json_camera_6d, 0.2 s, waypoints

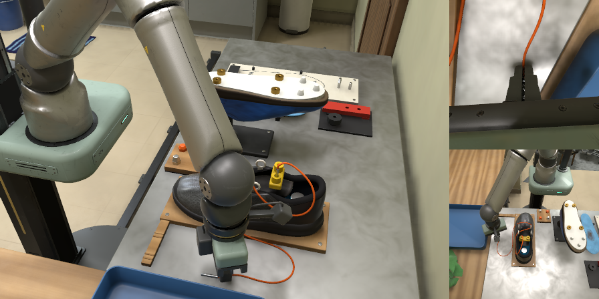R 1 213 742, -1 77 64, 19 63 -76, 1. Camera 649, 1 -77 -64
{"arm": {"position": [0.001, 0.213, 0.742], "rotation": [0.982, -0.111, 0.152, 0.188, 0.626, -0.757], "gripper": 0.001}}

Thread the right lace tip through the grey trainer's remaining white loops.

{"arm": {"position": [0.001, 0.213, 0.743], "rotation": [0.982, -0.111, 0.151, 0.187, 0.627, -0.757], "gripper": 0.000}}
